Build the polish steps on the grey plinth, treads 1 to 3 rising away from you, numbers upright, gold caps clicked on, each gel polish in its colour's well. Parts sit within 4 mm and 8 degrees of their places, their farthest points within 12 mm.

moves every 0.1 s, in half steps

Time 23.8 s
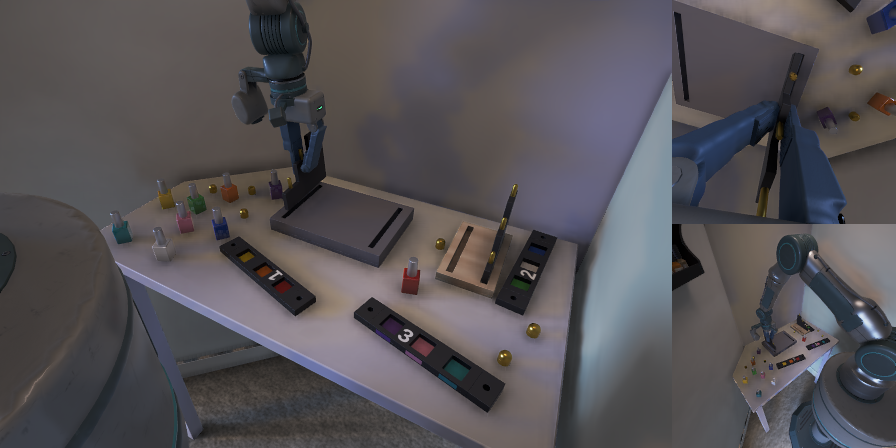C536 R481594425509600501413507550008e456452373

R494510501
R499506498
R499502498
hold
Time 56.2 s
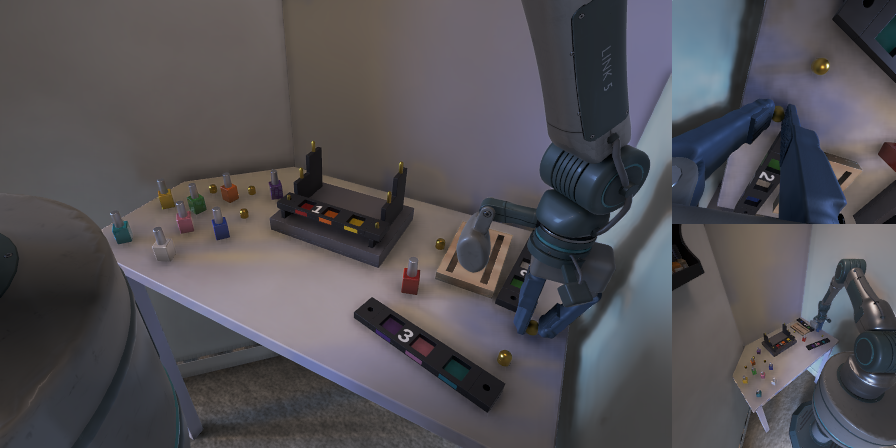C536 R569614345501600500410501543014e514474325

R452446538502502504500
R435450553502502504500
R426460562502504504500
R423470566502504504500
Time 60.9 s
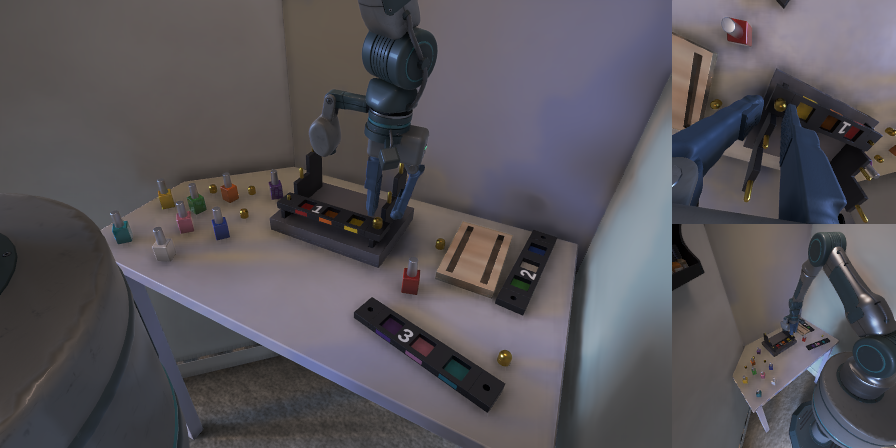C536 R517596392494600504406493534027e485451353

R542488500503430495500
R546492498501430494500
R548494499502430494500
R548498499501428494500
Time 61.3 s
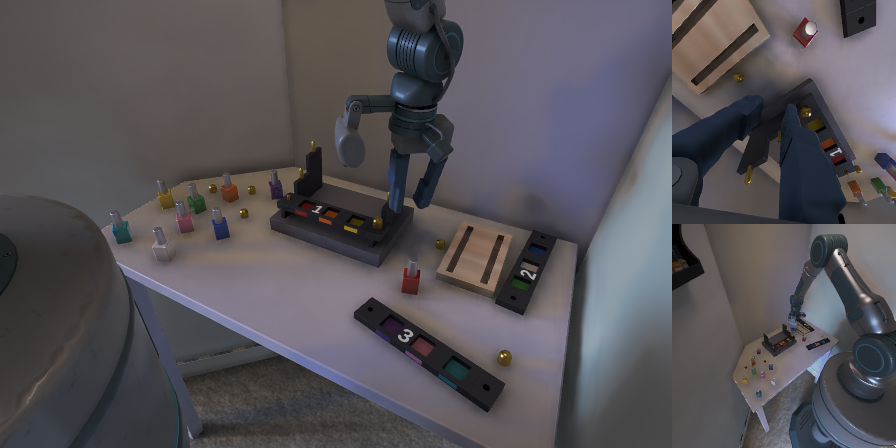C536 R527594392496600503401497484027e488453351

R550502497501428494500
R546504498500430496500
R539508499500430496500
R533510499501434496500
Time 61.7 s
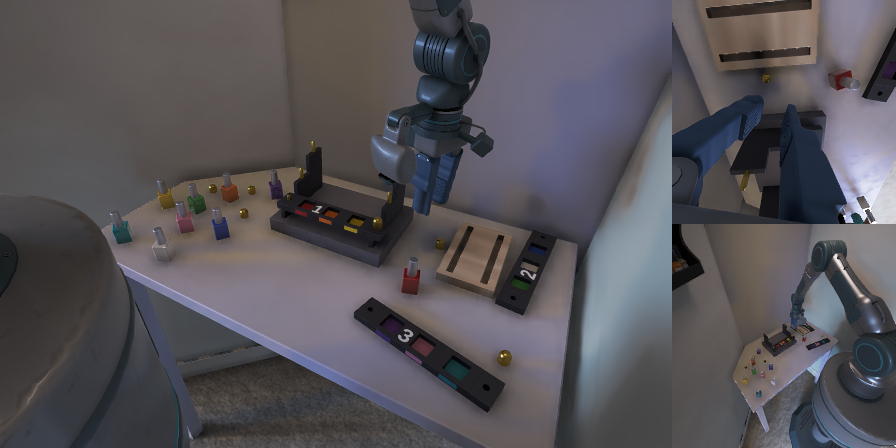C536 R538595392498600501427500431027e492458351

R527510498498446496500
R522516498499462496500
R522534500501482497500
R521544499
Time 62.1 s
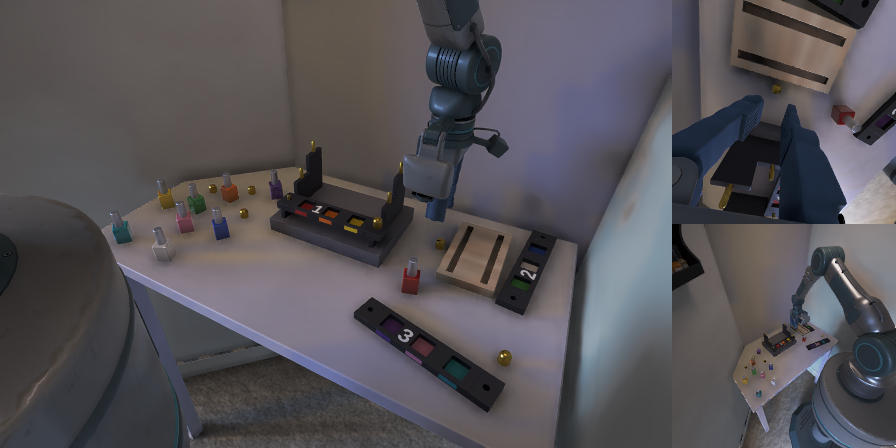C536 R543599392500600501450501413027e495464351

R513536499500500500500
R503520498
R497510499
R497504499
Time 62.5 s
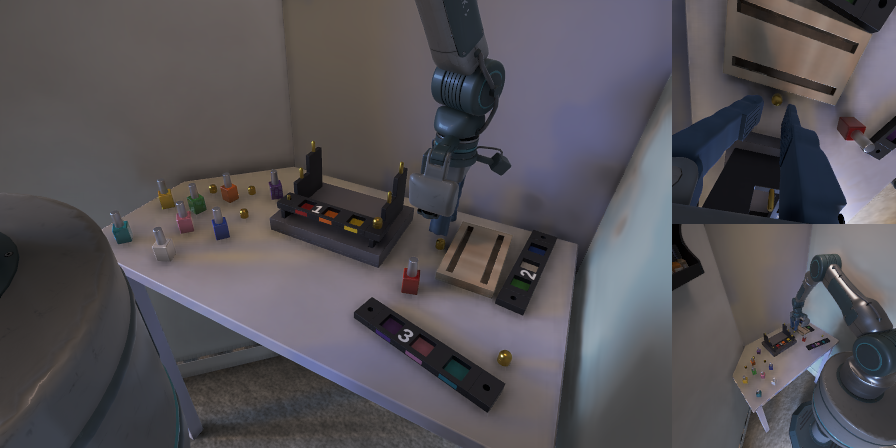C536 R546606392500600500451500413027e498470352

hold
hold
hold
R497508499
R497520499
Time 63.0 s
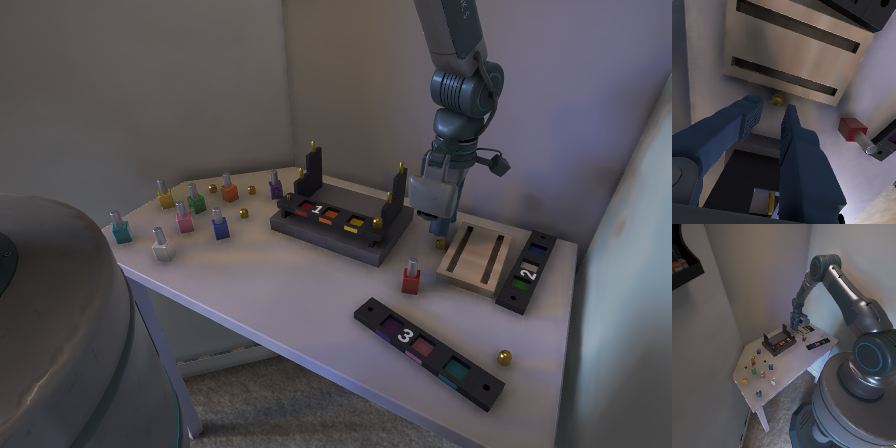C536 R546607392500600501450501413027e498471352

R498534501
R498538501
R497532499
R498520501501500497500
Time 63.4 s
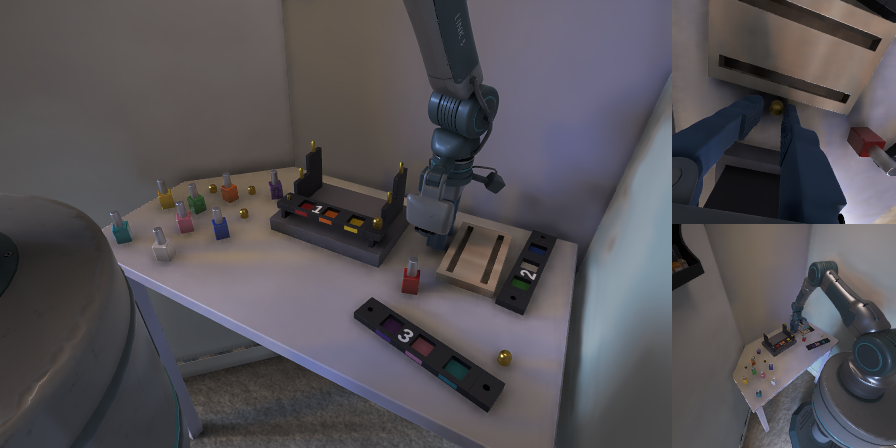C536 R546615392500600500450500413027e499477353

R497508499
hold
R499496498
hold
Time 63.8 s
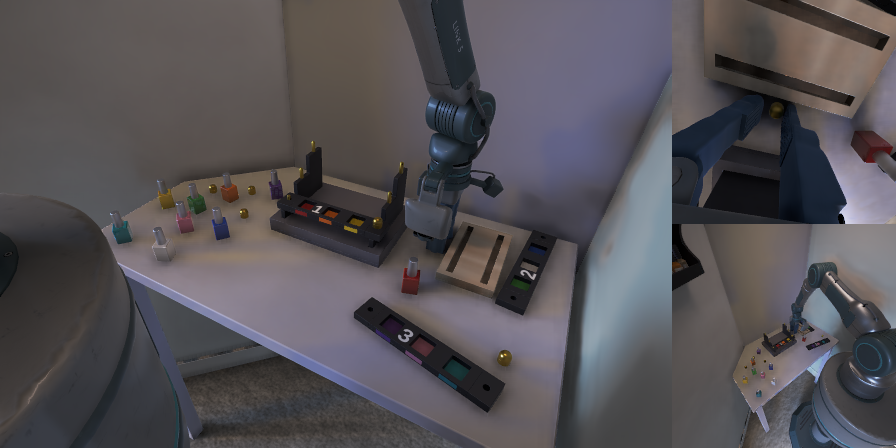C536 R546617392501600501450501413027e499478354

hold
hold
R497496499500500500473
hold
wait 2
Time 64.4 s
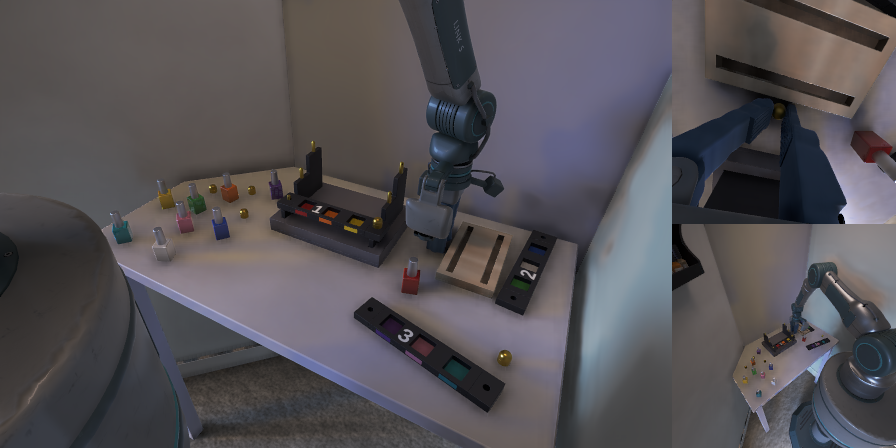C536 R546616392501600501450501413015e499478354

R497498499
hold
R497488499500502500500
R497472499500506500500
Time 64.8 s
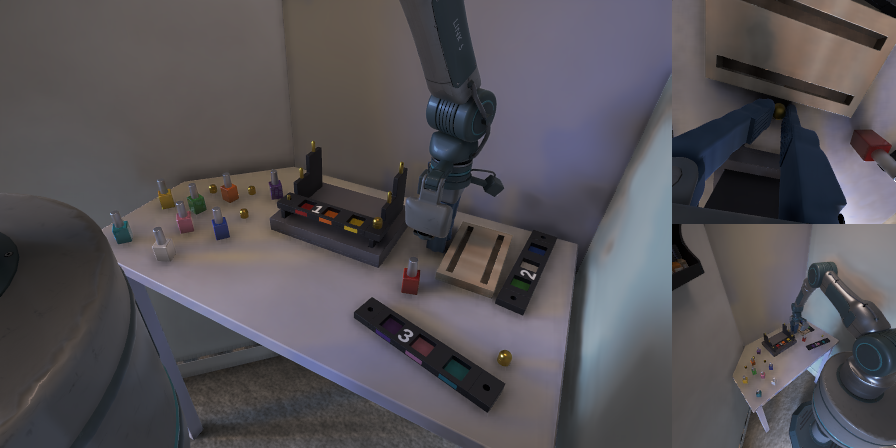C536 R546616392501600500450501413014e499478354

R497444499500514500500
R497416499501524502500
R499396498501532502500
R499390498500536503500
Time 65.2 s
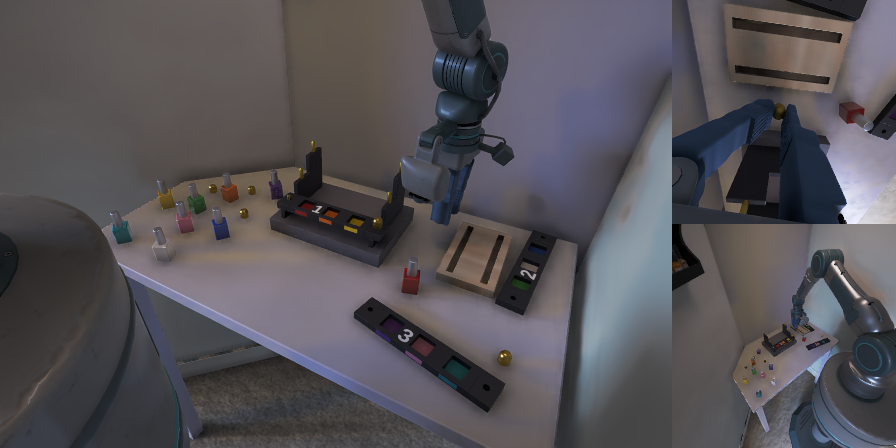C536 R546598392500600501434501425014e496465351

R497390500500536503500
R497392500500534503500
R492398500500534503500
R483410504500536503500
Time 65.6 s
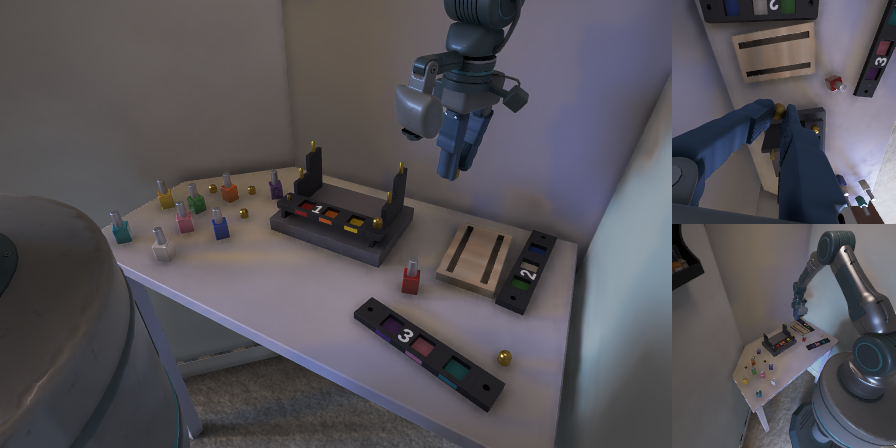C536 R545576392499600502417500444014e491451346

R471430509500536503500
R459450512501536503500
R446470517501536503500
R434490521498536504500
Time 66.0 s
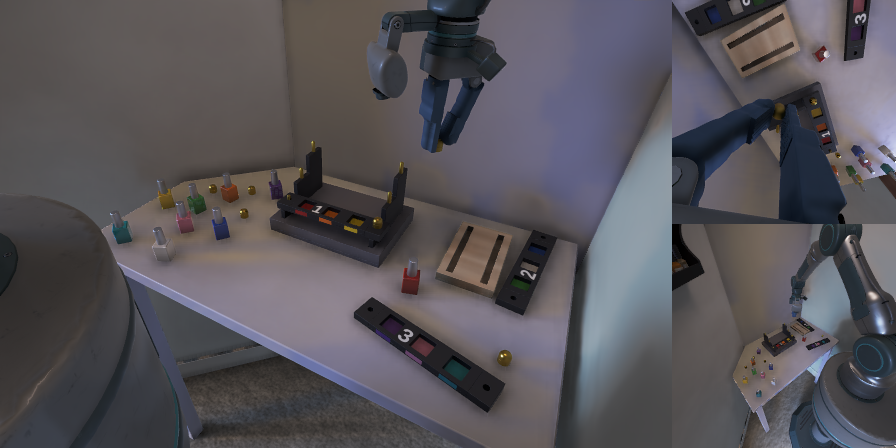C536 R536567395497600503405498469014e484442345

R423510525499536504500
R413526529499536504500
R408536529500534502500
R405540528500534502500
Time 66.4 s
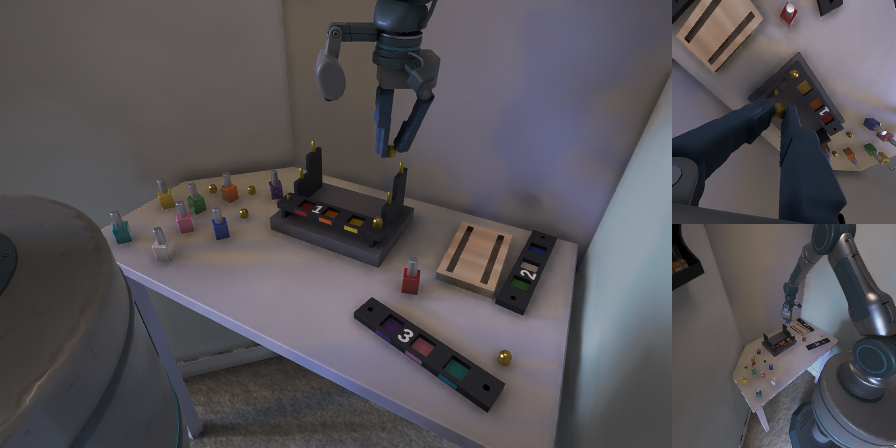C536 R520572401496600503400497492014e477440350

R403540528502536504500
R403540530502536504500
R405542531500534504500
R405542529498534504500
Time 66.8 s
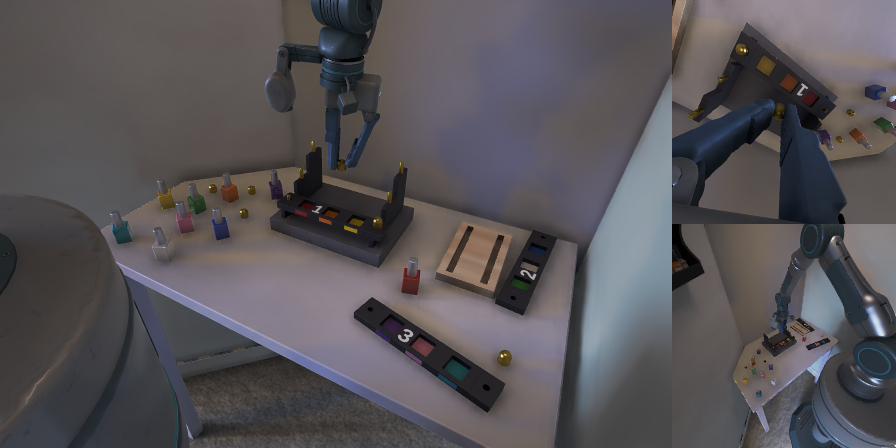C536 R498583408495600504402494521014e470442358

R406542529499536504500
R406542529501536504500
R416542525501532502500
R433540520501526502500
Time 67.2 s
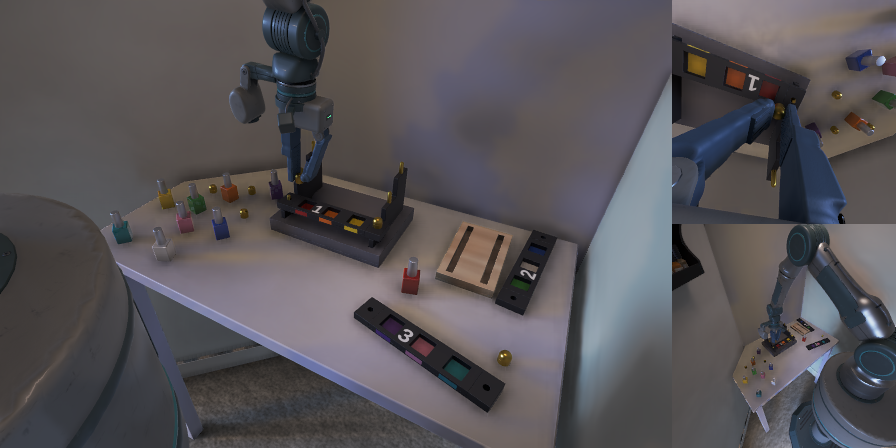C536 R479593414494600504411493544014e462446366

R456532514501516502500
R478524505
R493514499
R499508498
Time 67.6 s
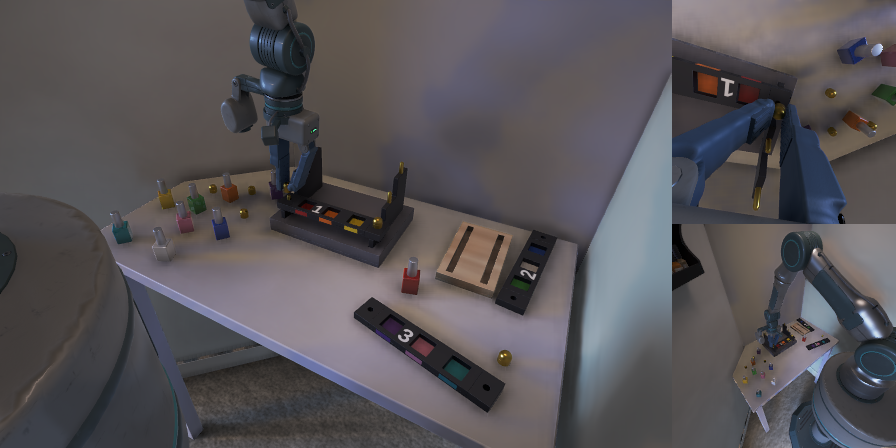C536 R475598416493600505413492549014e460450370

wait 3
R499498498
hold
R501498497
R501498497
